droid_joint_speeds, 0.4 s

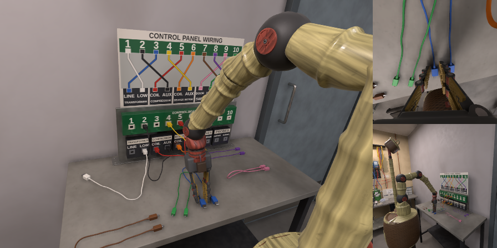R joints -14 3 68 73 -6 49 -161, 479 91 27, -19 -14 -97, 1 -99 14, 25. Torso joints 260. Base. Camera -116 371 612, 87 -28 -40, -27 -96 8

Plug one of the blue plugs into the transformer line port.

[-0.02, 0.02, -0.01, 0.00, -0.05, 0.01, -0.12, 0.81, 0.000, 0.000, 0.000, 0.000]
